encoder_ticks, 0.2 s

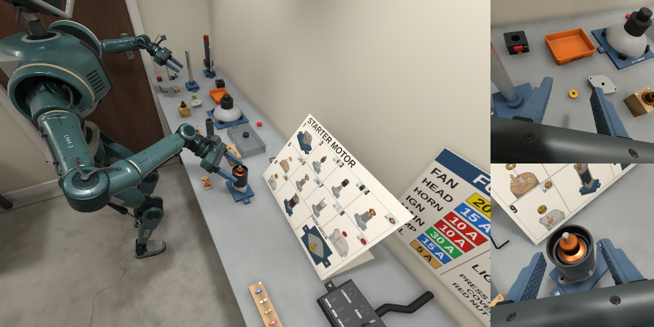R joints 35 72 -50 115 -163 72 84, 508 -443 103, 67 -45 -59, -56 -83 0, 70. L joints -22 69 22 123 -100 45 -10, 455 334 163, 71 -41 -57, -50 -86 0, 49. Torso joints 410. Base. Camera 330 -933 673, 28 64 -71, 93 -37 3
2445,2869,1479,3358,196,2869,3007,70,1795,2831,2297,3447,913,2555,1939,49,410,0,0,2048

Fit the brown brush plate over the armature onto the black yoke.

2448,2889,1490,3410,213,2906,3014,70,1795,2831,2298,3447,913,2555,1939,49,410,0,0,2048
